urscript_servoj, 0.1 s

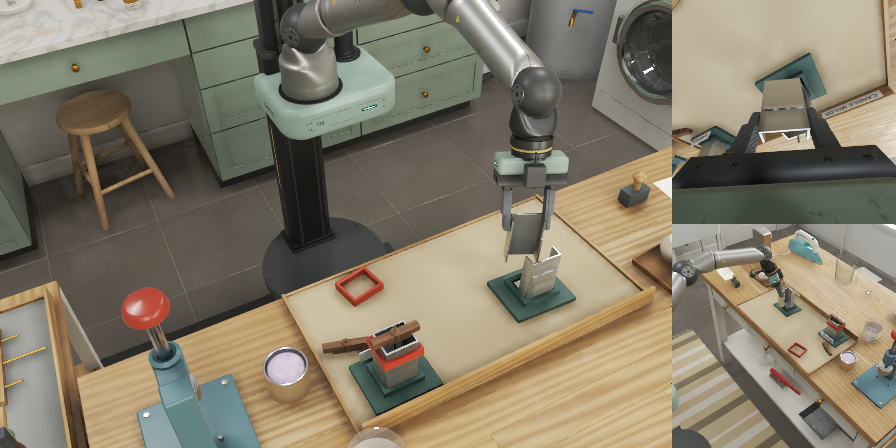R joints -28 59 -43 53 28 60 25, 781 86 141, 31 -17 -94, 47 88 0, 56. Torso joints 524. Base. Camera 1377 -509 898, -68 28 -68, 43 90 -6
servoj([-0.4900, 1.0277, -0.7571, 0.9254, 0.4876, 1.0543, 0.4420])
rq_move(126)
set_torso([0.524])
set_base([0.000, 0.000, 0.0000])

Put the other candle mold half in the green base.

servoj([-0.4122, 1.0118, -0.6532, 0.8937, 0.4942, 1.0128, 0.1696])
rq_move(150)
